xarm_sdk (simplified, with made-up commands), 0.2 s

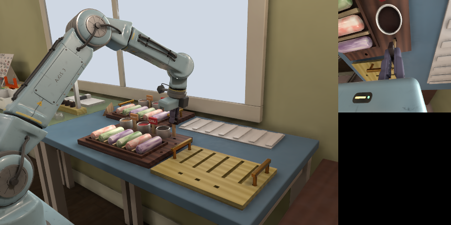R 645 -1 98, -1 18 -98, 100 4 0, 7. Base. Camera -89 -628 415, 72 63 -29, 65 -76 -5
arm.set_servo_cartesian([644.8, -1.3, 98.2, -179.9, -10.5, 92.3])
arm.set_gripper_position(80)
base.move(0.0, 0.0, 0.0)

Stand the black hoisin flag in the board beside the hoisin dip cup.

arm.set_servo_cartesian([645.9, -0.4, 92.5, -179.9, -10.5, 92.8])
arm.set_gripper_position(0)
base.move(0.0, 0.1, 0.0)
